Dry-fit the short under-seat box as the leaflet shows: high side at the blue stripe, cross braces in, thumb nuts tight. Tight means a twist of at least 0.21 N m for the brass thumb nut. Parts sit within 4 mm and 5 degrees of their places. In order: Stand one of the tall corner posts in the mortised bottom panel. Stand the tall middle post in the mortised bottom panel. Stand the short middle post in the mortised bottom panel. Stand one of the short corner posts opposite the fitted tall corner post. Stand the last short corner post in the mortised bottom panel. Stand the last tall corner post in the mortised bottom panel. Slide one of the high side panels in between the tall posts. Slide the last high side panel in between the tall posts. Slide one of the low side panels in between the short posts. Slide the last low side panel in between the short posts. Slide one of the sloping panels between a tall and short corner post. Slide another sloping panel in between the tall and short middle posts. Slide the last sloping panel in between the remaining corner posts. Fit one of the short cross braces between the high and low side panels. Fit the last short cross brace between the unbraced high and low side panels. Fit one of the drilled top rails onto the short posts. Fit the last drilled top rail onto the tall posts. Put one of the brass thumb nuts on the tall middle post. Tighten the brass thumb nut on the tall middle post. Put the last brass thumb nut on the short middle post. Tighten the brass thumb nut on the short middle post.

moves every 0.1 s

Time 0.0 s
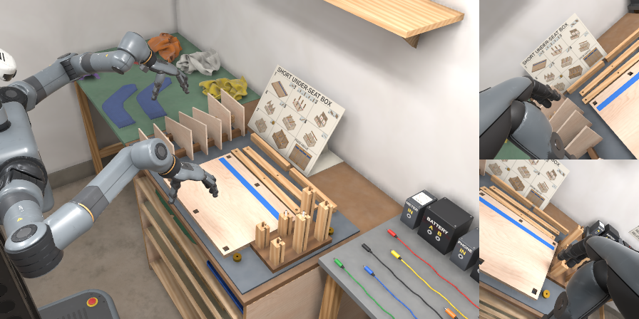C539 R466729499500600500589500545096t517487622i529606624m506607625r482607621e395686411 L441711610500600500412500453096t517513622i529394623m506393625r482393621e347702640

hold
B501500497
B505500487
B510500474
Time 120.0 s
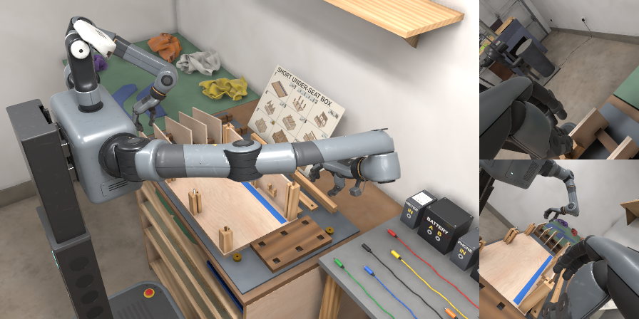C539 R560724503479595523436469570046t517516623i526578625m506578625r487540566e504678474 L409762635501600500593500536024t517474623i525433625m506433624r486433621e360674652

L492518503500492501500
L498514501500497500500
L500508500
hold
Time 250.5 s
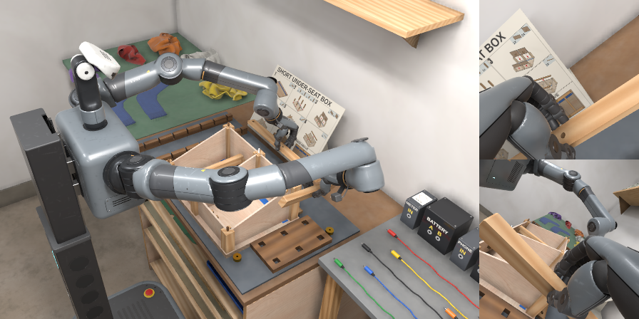C539 R553730504479595523446469578013t517532623i525561624m506562624r486543556e495686458 L544756598495600496417493444028t514486624i524442626m506441626r488467568e442686609

L480452487500500500500
L470464480501500500500
L461477474
L456490471500500500500
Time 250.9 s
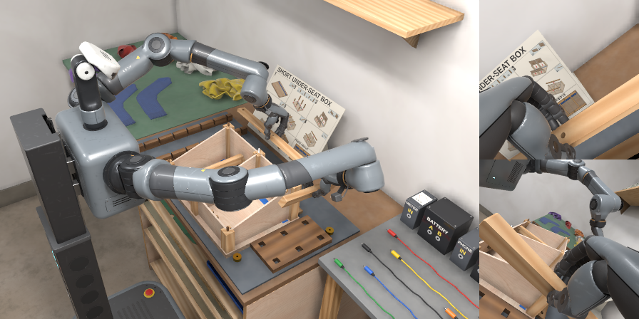C539 R553730504479595523446469578013t517532623i525561624m506562624r486543556e495686458 L532740590495600497417494444028t515486624i524442626m506441626r488467568e433670613

L454497470500500500500
L454500469501501500500e481473497
L454501469e482474494
L454501469500500500500
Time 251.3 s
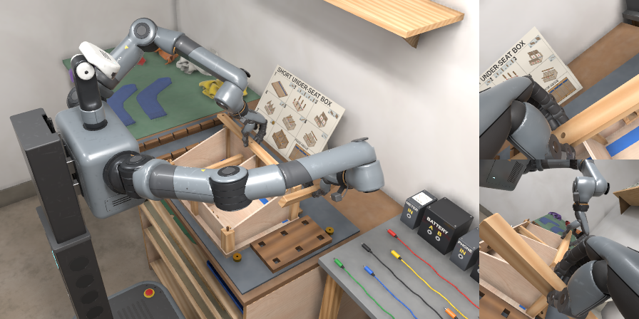C539 R553730504479595523446469578013t517532623i525561624m506562624r486543556e495686458 L512739577497600498416496445028t515486624i524442626m506441626r488467568e425657612

L454501469500500500500
L453501469
L454501469501501500500
L454501469e487483485
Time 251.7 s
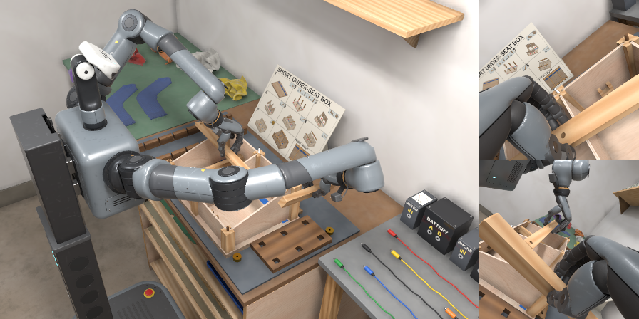C539 R553730504479595523446469578013t517532623i525561624m506562624r486543556e495686458 L493740564498600498416497446028t515486624i524442626m506441626r488467568e418650609

L454501469e488483482
L455504470500500500500
L457509471
L466519477500500500500
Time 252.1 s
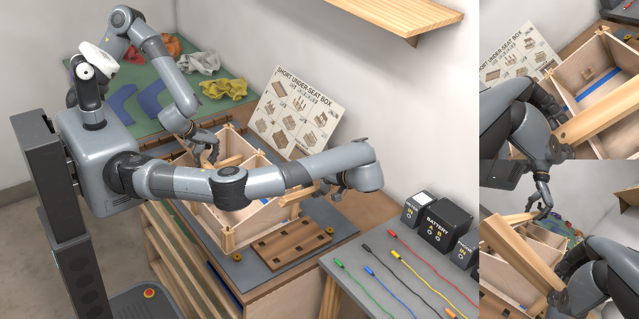C539 R553730504479595523446469578013t517532623i525561624m506562624r486543556e495686458 L473742551499600499416498446028t515486624i524442626m506441626r488467568e414643601

L478529485
L489532493
L496529497500501501500e514507483
L499521500e510506487
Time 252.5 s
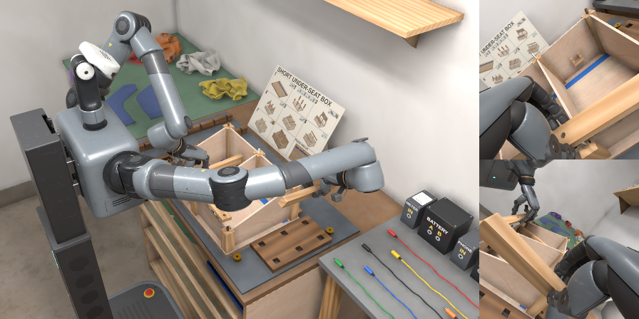C539 R553730504479595523446469578013t517532623i525561624m506562624r486543556e495686458 L467754546499600499416498446028t515486624i524442626m506441626r488467568e420645593

L500513500500500500500e507504493
L500506501
hold
hold
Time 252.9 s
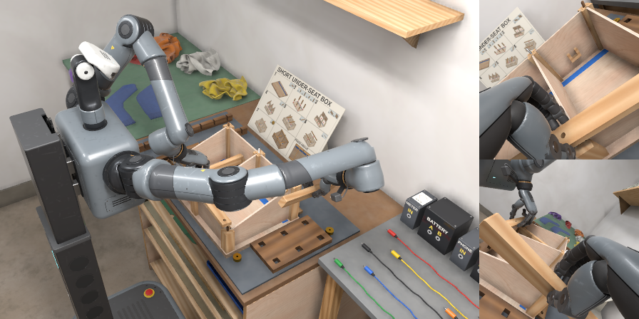C539 R553730504479595523446469578013t517532623i525561624m506562624r486543556e495686458 L467758547499600499416498446028t515486624i524442626m506441626r488467568e422646591

L499500499501499499500
L499501498502499497500
L499501498502498497500
L499501498502498497500
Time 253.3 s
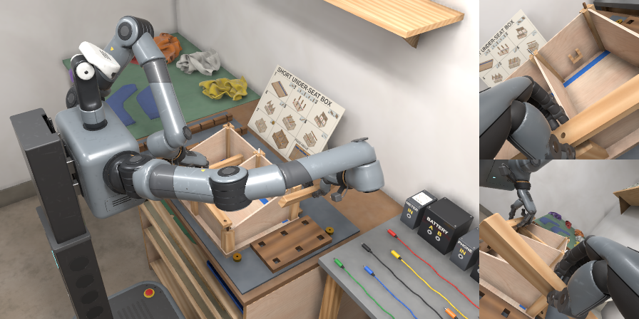C539 R553730504479595523446469578013t517532623i525561624m506562624r486543556e495686458 L467758546501600501417502445028t515486624i524442626m506441626r488467568e422646587

L499500499502498497500
L499501499502498497500
Rt502529488 L499501498502498498500
L500501498502499498500
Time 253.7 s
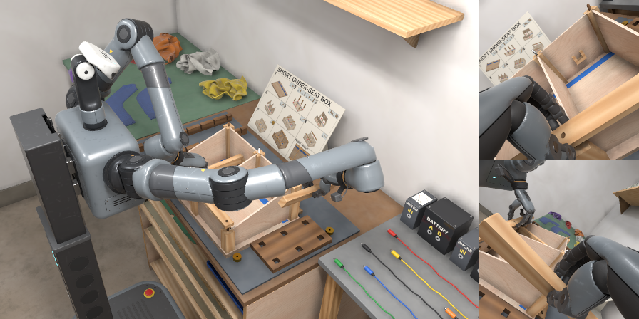C539 R553730504479595523446469578013t517532623i525561624m506562624r486543556e495686458 L467759546505600504419507442028t515486624i524442626m506441626r488467568e422646583

L500502499
L500503500
L500503500
L499503500
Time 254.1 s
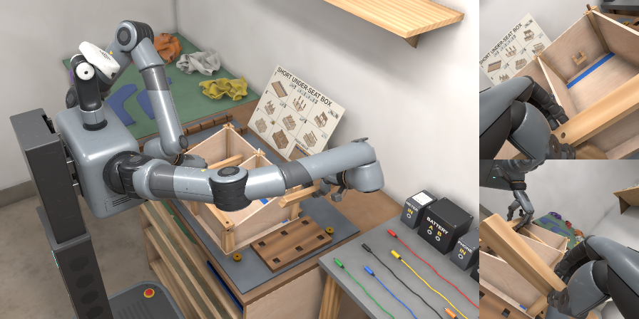C539 R553730504479595523446469578013t517532623i525561624m506562624r486543556e495686458 L467760545506600505419508442028t515486624i524442626m506441626r488467568e423647581

L499503500
L499502500
L500501500
hold
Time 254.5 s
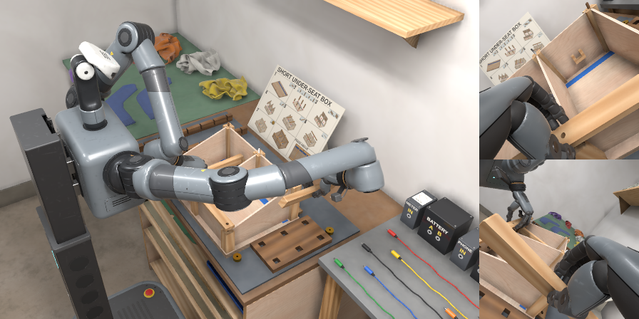C539 R553730504479595523446469578013t517532623i525561624m506562624r486543556e495686458 L467761545506600505419508442028t515486624i524442626m506441626r488467568e424647580

hold
hold
Le502502502
Le506506509
Le510510515
